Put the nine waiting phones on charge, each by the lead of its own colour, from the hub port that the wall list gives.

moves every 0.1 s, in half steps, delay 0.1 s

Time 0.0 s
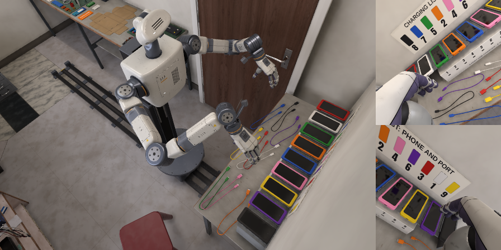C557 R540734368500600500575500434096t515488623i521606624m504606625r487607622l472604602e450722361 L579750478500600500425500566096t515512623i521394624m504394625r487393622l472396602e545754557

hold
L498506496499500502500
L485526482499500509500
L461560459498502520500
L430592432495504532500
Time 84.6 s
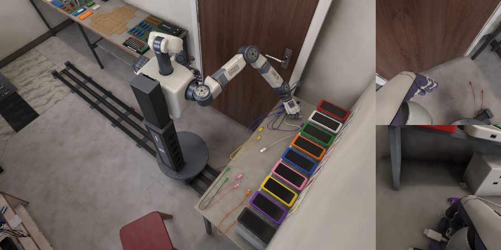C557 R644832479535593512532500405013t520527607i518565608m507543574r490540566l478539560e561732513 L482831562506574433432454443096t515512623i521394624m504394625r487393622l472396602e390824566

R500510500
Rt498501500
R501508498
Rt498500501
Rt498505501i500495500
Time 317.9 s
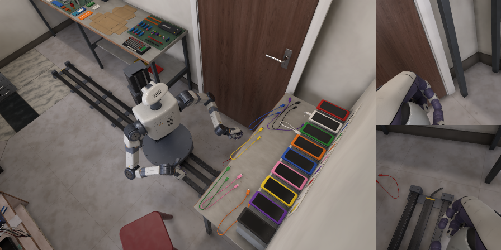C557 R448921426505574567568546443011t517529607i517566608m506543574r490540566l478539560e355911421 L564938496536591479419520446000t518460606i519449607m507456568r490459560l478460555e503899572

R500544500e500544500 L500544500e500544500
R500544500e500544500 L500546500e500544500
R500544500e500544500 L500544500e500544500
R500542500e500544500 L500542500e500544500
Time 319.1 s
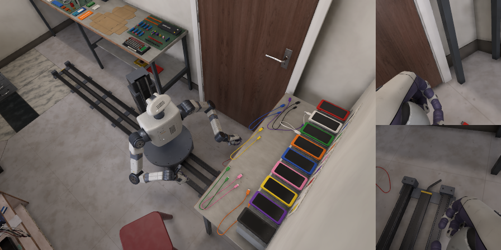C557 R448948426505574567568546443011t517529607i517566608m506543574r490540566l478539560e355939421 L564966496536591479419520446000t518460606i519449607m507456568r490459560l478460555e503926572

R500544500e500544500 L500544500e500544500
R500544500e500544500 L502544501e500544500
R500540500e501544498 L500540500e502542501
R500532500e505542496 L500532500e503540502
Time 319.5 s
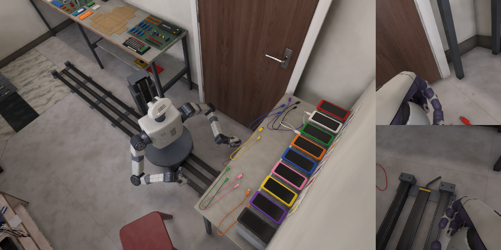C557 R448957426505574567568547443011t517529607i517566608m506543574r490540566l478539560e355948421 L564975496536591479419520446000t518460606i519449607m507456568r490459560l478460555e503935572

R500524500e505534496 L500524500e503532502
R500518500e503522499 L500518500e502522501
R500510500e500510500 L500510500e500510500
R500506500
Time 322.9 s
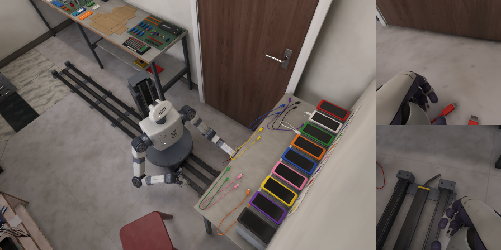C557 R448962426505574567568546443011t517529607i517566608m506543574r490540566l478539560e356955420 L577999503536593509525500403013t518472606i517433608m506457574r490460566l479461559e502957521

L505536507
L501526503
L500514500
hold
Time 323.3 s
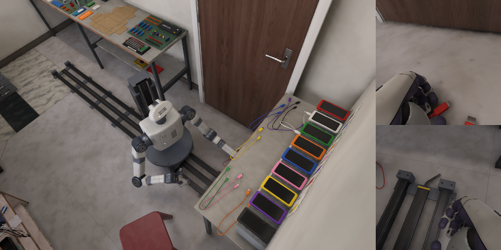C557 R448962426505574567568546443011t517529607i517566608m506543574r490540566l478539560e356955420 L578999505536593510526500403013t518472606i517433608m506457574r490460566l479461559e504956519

hold
Lt500496501i501505501
hold
hold
Lt500497500i500505500
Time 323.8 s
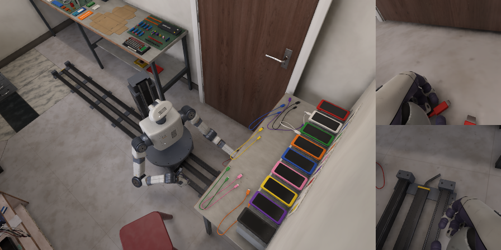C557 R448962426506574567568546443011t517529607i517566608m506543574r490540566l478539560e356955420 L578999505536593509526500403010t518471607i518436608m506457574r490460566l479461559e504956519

Li500506500
Lt500497500
Lt500497500i501506500
Lt500497500i501506500
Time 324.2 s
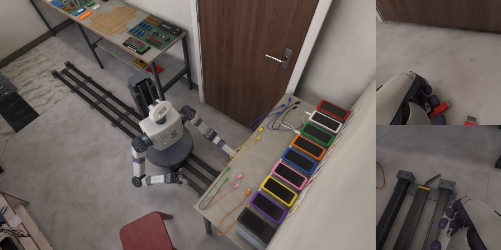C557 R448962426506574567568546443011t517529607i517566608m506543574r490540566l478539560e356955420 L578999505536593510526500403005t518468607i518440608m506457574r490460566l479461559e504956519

Lt500497499i501506499
Lt500500498i500502498
Lt500497497i501505496m500500498r500499498l500499499
Lt500494497i501507496m500500497r500500497l501500497
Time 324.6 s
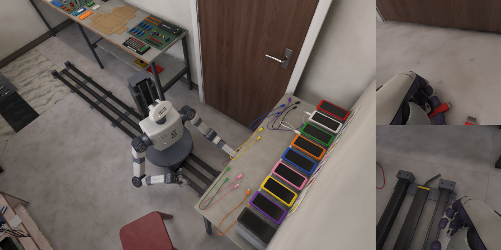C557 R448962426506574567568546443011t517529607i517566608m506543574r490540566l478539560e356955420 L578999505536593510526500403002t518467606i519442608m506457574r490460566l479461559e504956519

L498502499m500500497r500500497l501499497
L498496499t500493498i501508497m500500497r500500497
L498492499t501493497m500500497r500500497l501500498
L500484500t501494498i501507497m500500497r500500497l500500498
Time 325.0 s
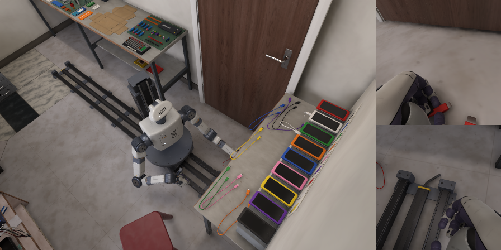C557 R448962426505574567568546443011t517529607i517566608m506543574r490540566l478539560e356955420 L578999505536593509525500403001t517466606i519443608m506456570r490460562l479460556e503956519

L500476500t501496498i501505497m500500497r500500497l500500498
L500466500t501497499i501504498m500500497r500500497l500500498
L500462500m500500497r500499498l500499498
L502474501m500499498l500499499
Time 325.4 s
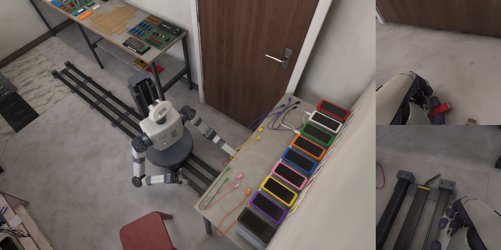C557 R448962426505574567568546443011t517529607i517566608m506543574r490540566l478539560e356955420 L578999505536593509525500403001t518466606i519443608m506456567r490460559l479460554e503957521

L500490500r499498499
hold
hold
L500472500503506488500
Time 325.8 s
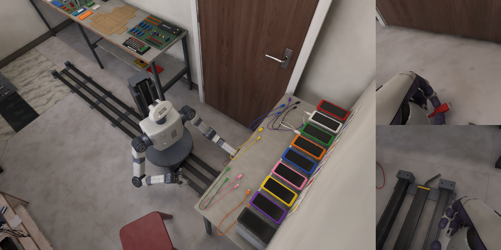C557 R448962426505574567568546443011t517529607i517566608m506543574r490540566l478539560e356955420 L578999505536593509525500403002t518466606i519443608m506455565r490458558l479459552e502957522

L500444500505512475500
L500426500506516466500e457522540
L500426500506516466500t500496498e447524527
L498420499504516465500t500495498i501505497m500500499l500499499e442524517
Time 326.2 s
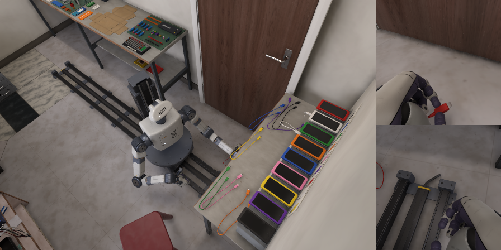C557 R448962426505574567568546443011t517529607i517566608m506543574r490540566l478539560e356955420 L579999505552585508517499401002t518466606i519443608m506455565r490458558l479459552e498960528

L499416495503516463500t500495497i501506496r500499499e440520512
L500414493501516462500t501494497i501507496e449516512
L501414491501516462500t501493497i501508496r500499499
L500414488501514462500m500499499l500500499
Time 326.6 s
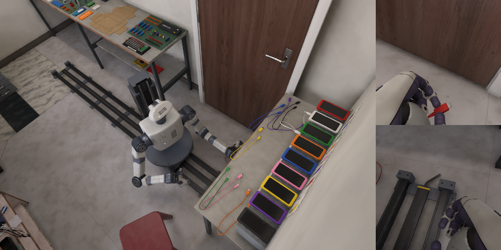C557 R448962426505574567568546443011t517529607i517566608m506543574r490540566l478539560e356955420 L579990503572569502505498400002t518466606i519443608m506455564r490457557l478458552e486964531

L499412486499514462500r500500499
L499414486498514464500i502508495
L498412483498514464500e502494533
L498414483498514464500e507492532
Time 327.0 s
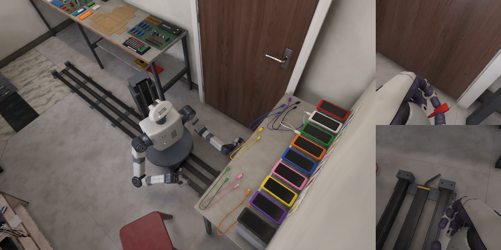C557 R448962426505574567568546443011t517529607i517566608m506543574r490540566l478539560e356955420 L579971500588548493494497400002t518466606i519443608m506455563r490457556l478458551e483965537

L498412483496514463500t501494497i501507496e509494528
L497416485497512466500i500506496e510494522
L498412483497512468500t500496498i500505497e514492520
L499412486496512470500e519492515
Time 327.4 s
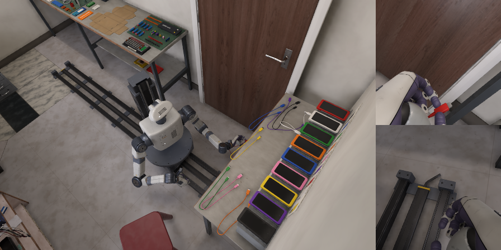C557 R448962426505574567568546443011t517529607i517566608m506543574r490540566l478539560e356955420 L579952496596524484484498401002t518466606i518443608m506455563r490457556l478458551e485963543

L497410485497512473500t500497499i501504498m500501501r500500501l501500501e521492512
L495412485497510477500e523492504
L495408485497508482500m500501502e526490499
L494410487497508485500r500500501l500501501e528492491
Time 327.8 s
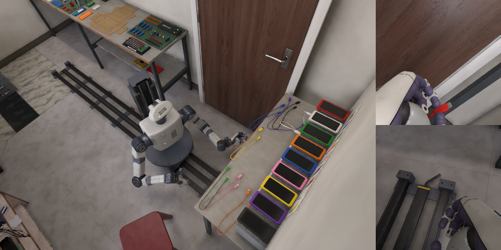C557 R448962426505574567568546443011t517529607i517566608m506543574r490540566l478539560e356955420 L578933493597507476476499403002t518466606i519443608m506455564r490457557l478458551e489961545

L493408489500506488500e531492486
L493410489498504492500e534490478
L491408488499504495500e538488471
L491410488499504495500e538486466
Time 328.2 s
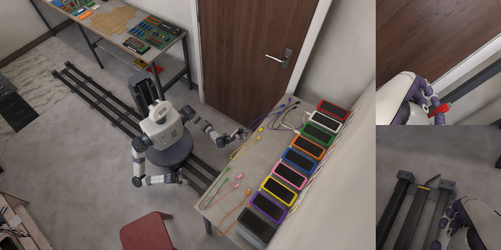C557 R448962426506574567568546443011t517529607i517566608m506543574r490540566l478539560e356955420 L577913490596499472472500404002t518466606i519443608m506456565r490457558l478459552e495960542

L490408490499506495500e541484464
L490408490499506495500e544482459
L491412488499504495500e545478454
L493422489499502495500e540476458
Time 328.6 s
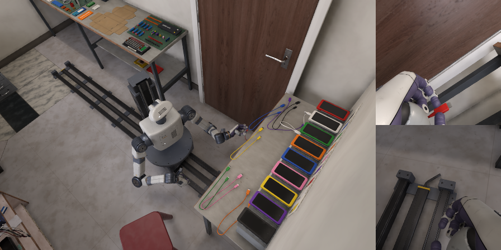C557 R448962426505574567568547443011t517529607i517566608m506543574r490540566l478539560e356955420 L575894487595496469469500405002t518466606i519443608m506456565r490457558l478459552e504956534

L494438494499502495500
L498466496499502497500
L498488499
hold
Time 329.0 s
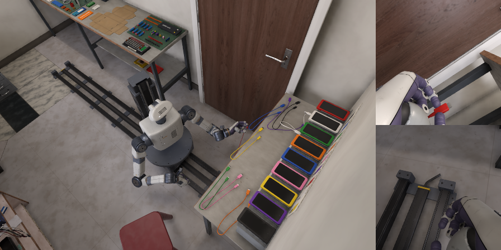C557 R448962426505574567568546443011t517529607i517566608m506543574r490540566l478539560e356955420 L574883486594493468468500405002t518466606i519443608m506456565r490457558l478459552e511952527

hold
hold
hold
hold
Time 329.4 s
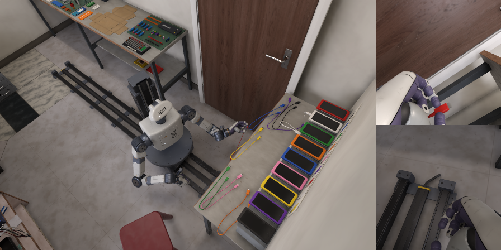C557 R448962426505574567568546443011t517529607i517566608m506543574r490540566l478539560e356955420 L574883486594493468467500405002t518466606i519443608m506456565r490457558l478459552e511952527

hold
hold
hold
hold
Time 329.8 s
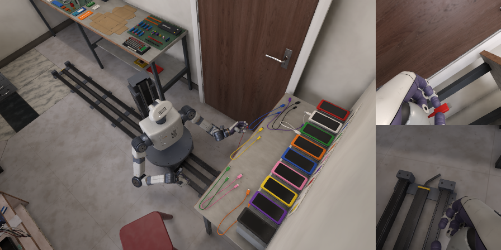C557 R448962426505574567568546443011t517529607i517566608m506543574r490540566l478539560e356955420 L574883486594493468467500405002t518466606i519443608m506456565r490457558l478459552e511952527

hold
hold
hold
hold
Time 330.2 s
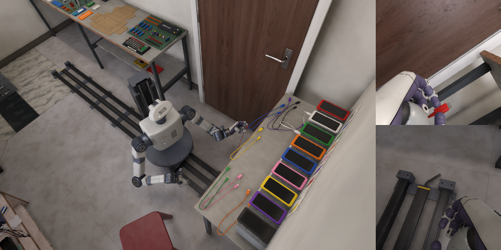C557 R448962426505574567568546443011t517529607i517566608m506543574r490540566l478539560e356955420 L574883486594493468467500405002t518466606i519443608m506456565r490457558l478459552e510952527

hold
hold
hold
hold
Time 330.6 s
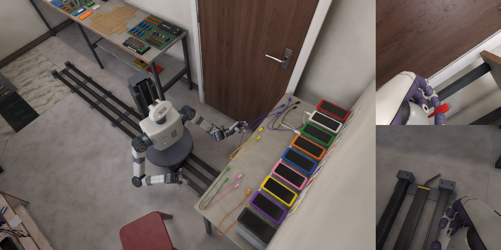C557 R448962426505574567568546443011t517529607i517566608m506543574r490540566l478539560e356955420 L574883486594493468467500405002t518466606i519443608m506456565r490457558l478459552e510952527

hold
hold
hold
hold
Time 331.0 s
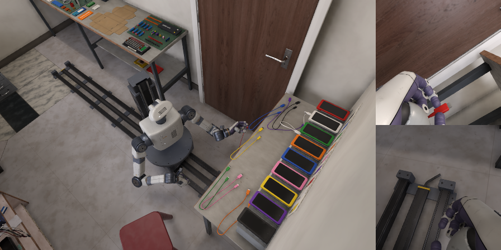C557 R448962426505574567568546443011t517529607i517566608m506543574r490540566l478539560e356955420 L574883486594493468467500405002t518466606i519443608m506456565r490457558l478459552e510952527

hold
hold
hold
hold
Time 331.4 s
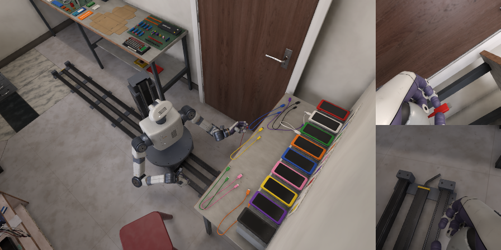C557 R448962426505574567568546443011t517529607i517566608m506543574r490540566l478539560e356955420 L574883486594493468467500405002t518466606i519443608m506456565r490457558l478459552e510952527

hold
hold
hold
hold
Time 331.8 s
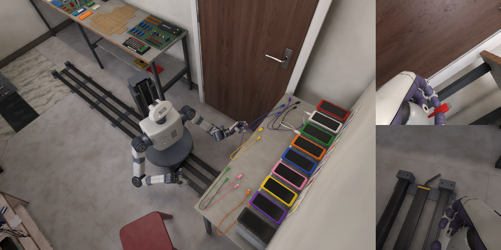C557 R448962426505574567568546443011t517529607i517566608m506543574r490540566l478539560e356955420 L574883486594493468467500405002t518466606i519443608m506456565r490457558l478459552e510952527

hold
hold
hold
hold
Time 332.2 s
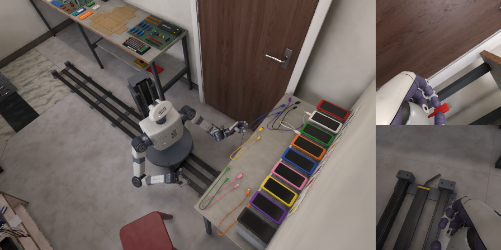C557 R448962426505574567568546443011t517529607i517566608m506543574r490540566l478539560e356955420 L574883486594493468467500405002t518466606i519443608m506456565r490457558l478459552e510952527

hold
hold
hold
hold
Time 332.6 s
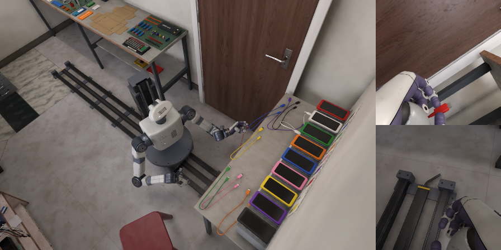C557 R448962426505574567568546443011t517529607i517566608m506543574r490540566l478539560e356955420 L574883486594493468467500405002t518466606i519443608m506456565r490457558l478459552e510952527

hold
hold
hold
hold
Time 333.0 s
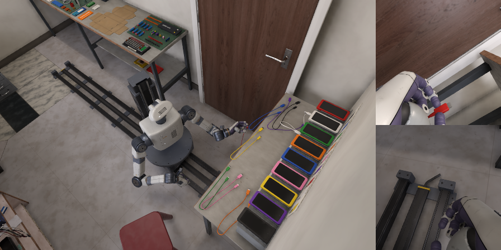C557 R448962426505574567568546443011t517529607i517566608m506543574r490540566l478539560e356955420 L574883486594493468467500405002t518466606i519443608m506456565r490457558l478459552e510952527

hold
hold
hold
hold
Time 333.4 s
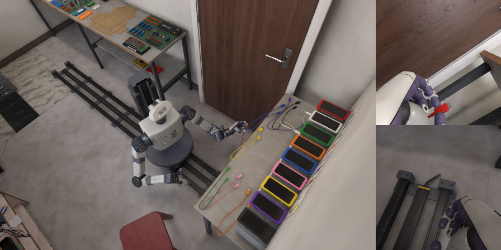C557 R448962426505574567568546443011t517529607i517566608m506543574r490540566l478539560e356955420 L574883486594493468467500405002t518466606i519443608m506456565r490457558l478459552e510952527

hold
hold
hold
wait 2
R500496500 L500496500
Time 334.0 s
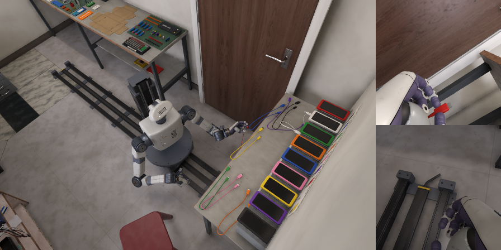C557 R448962426505574567568546443011t517529607i517566608m506543574r490540566l478539560e356955420 L574883486594493468467500405002t518466606i519443608m506456565r490457558l478459552e510952527

R500490500e501492498 L500490500e502490501
R500482500e500484500 L500484500e502482501
R500476500e499476502 L500476500e499474502
R500472500e499470502 L500472500e499470502
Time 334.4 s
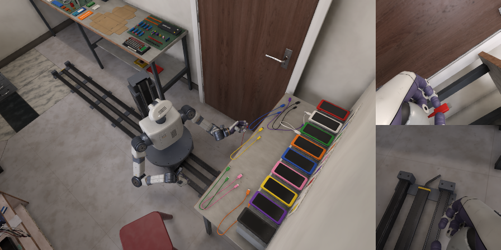C557 R448960426506574567568546443011t517529607i517566608m506543574r490540566l478539560e356953420 L574881486594493468467500405002t518466606i519443608m506456565r490457558l478459552e511950527

R500466500e500462500 L500464500e500464500
R500460500e501460498 L500458500e501460498
R500452500e504458498 L500452500e503456495
R500448500e505456496 L500448500e504454493
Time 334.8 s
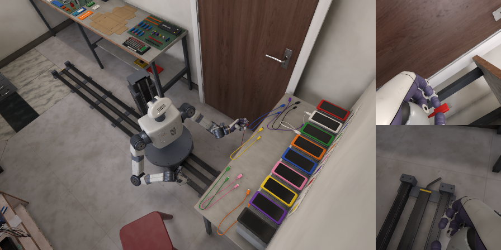C557 R448952426505574567568547443011t517529607i517566608m506543574r490540566l478539560e356946420 L574873486594493468467500405002t518466606i519443608m506456565r490457558l478459552e511943527

R500452500e502456497 L500452500e502456497
R501454498e501456498 L500454500e501456498
R500458500e500458500 L500460500e499458502
R500458500e500458500 L500460500e499458502
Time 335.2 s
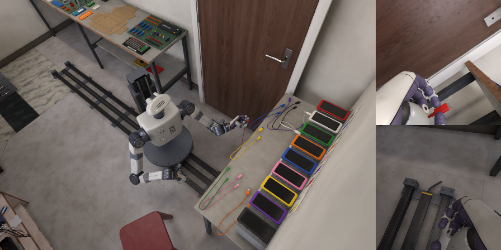C557 R448942426505574567568546443011t517529607i517566608m506543574r490540566l478539560e357937419 L574862486594493468467500405002t518466606i519443608m506456565r490457558l478459552e512934526

R500460500e500458500 L500460500e499458502
R500458500e500458500 L500456500e500456500
R500456500e500458500 L500456500e501456498
R500458500e500458500 L500458500e500458500
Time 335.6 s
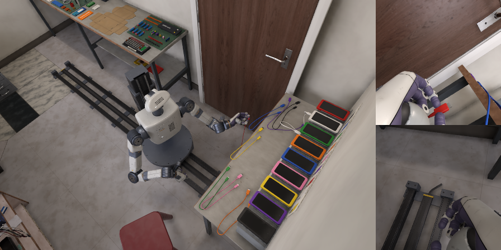C557 R448933426505574567568547443011t517529607i517566608m506543574r490540566l478539560e357928419 L574854486594493468467500405002t518466606i519443608m506456565r490457558l478459552e512925526

R500460500e500458500 L500460500e499460502
R500458500e500458500 L500456500e500458500
R500458500e500458500 L500456500e500458500
R500458500e500458500 L500458500e500458500
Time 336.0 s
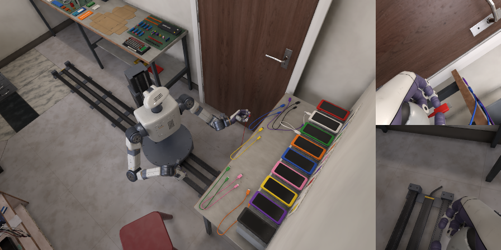C557 R448923426505574567568546443011t517529607i517566608m506543574r490540566l478539560e357917419 L574843486594493468467500405002t518466606i519443608m506456565r490457558l478459552e512914526

R500458500e500458500 L500460500e499458502
R500460500e500458500 L500460500e499458502
R500460500e500458500 L500460500e499458502
R500460500e500458500 L500460500e498460499
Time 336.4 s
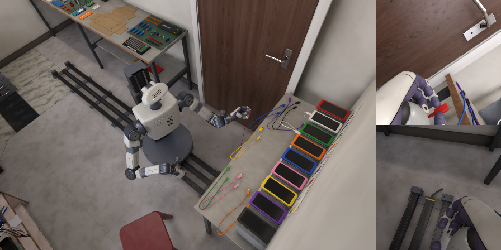C557 R448915426505574567568546443011t517529607i517566608m506543574r490540566l478539560e357911419 L574836486594493468467500405002t518466606i519443608m506456565r490457558l478459552e512907526

R500458500e500458500 L500458500e498458499
R500454500e502456501 L500454500e501456498
R500456500e502456501 L500454500e500454500
R500458500e499456502 L500458500e499456502
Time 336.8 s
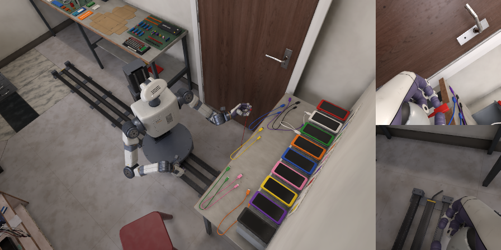C557 R448906426505574567568546443011t517529607i517566608m506543574r490540566l478539560e357902419 L574827486594493468467500405002t518466606i519443608m506456565r490457558l478459552e512898526

R500456500e500456500 L500458500e499456502
R500456500e500456500 L500458500e499456502
R500456500e500456500 L500456500e500456500
R500456500e501456498 L500454500e501456498
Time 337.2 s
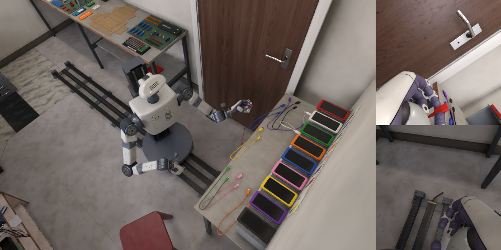C557 R448897426505574567568546443011t517529607i517566608m506543574r490540566l478539560e357893420 L574818486594493468467500405002t518466606i519443608m506456565r490457558l478459552e512889526

R500458500e500456500 L500456500e500456500
R500458500e500456500 L500458500e499456502
R500456500e500456500 L500456500e500456500
R500454500e501456498 L500454500e501456498
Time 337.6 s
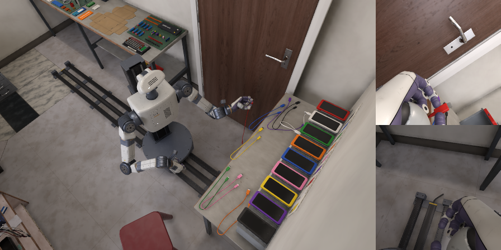C557 R448888426505574567568547443011t517529607i517566608m506543574r490540566l478539560e357883420 L574809486594493468467500405002t518466606i519443608m506456565r490457558l478459552e512880526

R500456500e500458500 L500458500e500458500
R500458500e500458500 L500458500e500458500
R500458500e500458500 L500458500e500458500
R500458500e500458500 L498458499e500458500
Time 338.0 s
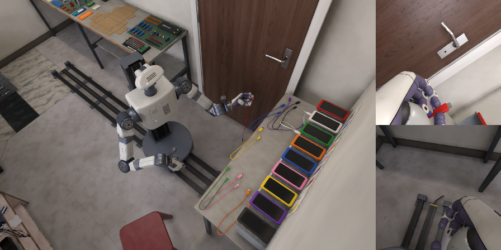C557 R448879426505574567568546443011t517529607i517566608m506543574r490540566l478539560e357874419 L574800486594493468467500405002t518466606i519443608m506456565r490457558l478459552e512871526

R500460500e500458500 L498460499e499458502
R500458500e500458500 L500458500e500458500
R500460500e499458502 L502458501e499458502
R500462500e498458503 L500460500e498458503
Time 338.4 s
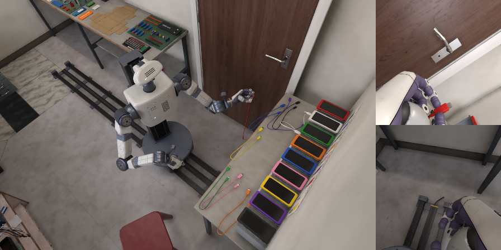C557 R448869426505574567568546443011t517529607i517566608m506543574r490540566l478539560e357863420 L574790486594493468467500405002t518466606i519443608m506456565r490457558l478459552e512860526

R500466500e495458504 L500466500e494460506
R500472500e495464504 L500474500e493466508
R500478500e499474502 L500480500e498476503
R500486500e500486500 L500486500e500486500
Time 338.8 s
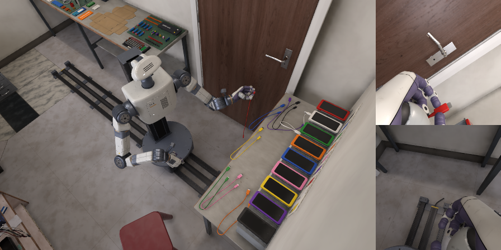C557 R448864426506574567568546443011t517529607i517566608m506543574r490540566l478539560e356857420 L574785486594493468467500405002t518466606i519443608m506456565r490457558l478459552e511854527

L500492500e501494498
hold
hold
hold
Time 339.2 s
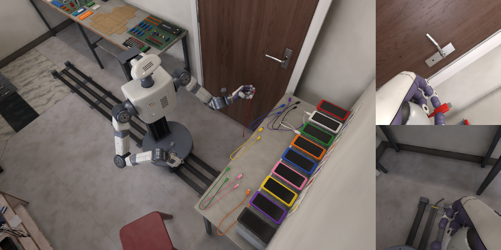C557 R448863426505574567568546443011t517529607i517566608m506543574r490540566l478539560e356855420 L574783486594493468467500405002t518466606i519443608m506456565r490457558l478459552e511852527

hold
R500498500
hold
hold
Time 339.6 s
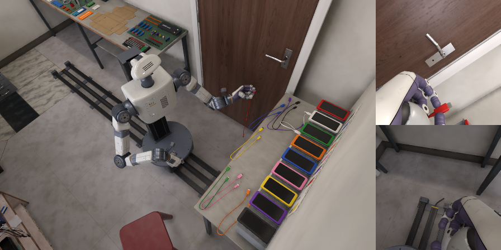C557 R448862426505574567568546443011t517529607i517566608m506543574r490540566l478539560e356855420 L574783486594493468467500405002t518466606i519443608m506456565r490457558l478459552e511852527

hold
hold
R500498500 L500498500
R500494500e500494500 L500492500e500494500
R500486500e500486500 L500486500e500486500
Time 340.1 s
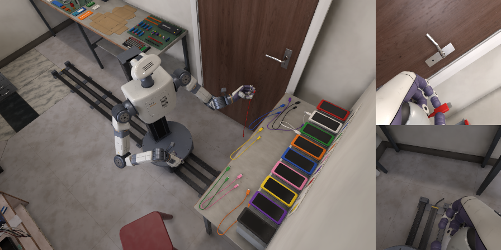C557 R448862426505574567568546443011t517529607i517566608m506543574r490540566l478539560e356855420 L574783486594493468467500405002t518466606i519443608m506456565r490457558l478459552e511852527

R500480500e500478500 L500480500e500478500
R500474500e500474500 L500474500e499474502
R500468500e500466500 L500468500e500466500
R500460500e500460500 L500460500e500460500
